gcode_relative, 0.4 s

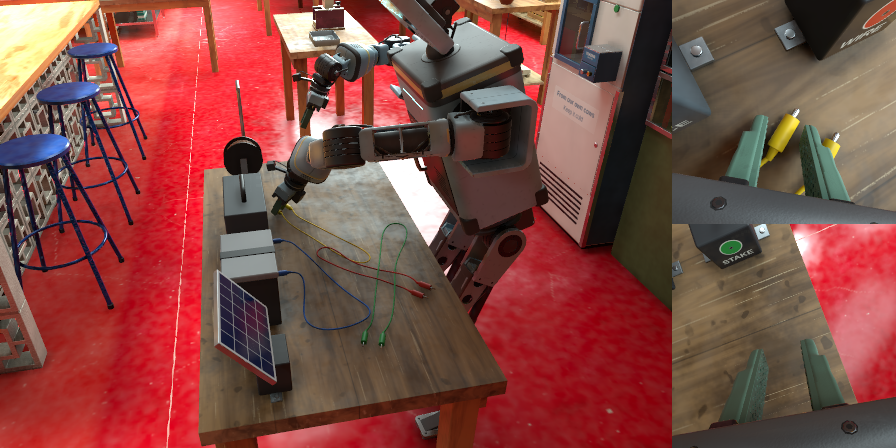R 378 -457 169, 43 -6 -90, -15 -99 -1, 30. L 513 -151 19, 41 -34 -85, -65 -76 -1, 29. Base. Camera 610 1381 903, -15 -84 -53, -98 19 -3

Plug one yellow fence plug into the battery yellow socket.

T2 G91 G1 X1.2 Y-0.2 Z-2.3 A0.0 B0.2 C0.1 S0.0
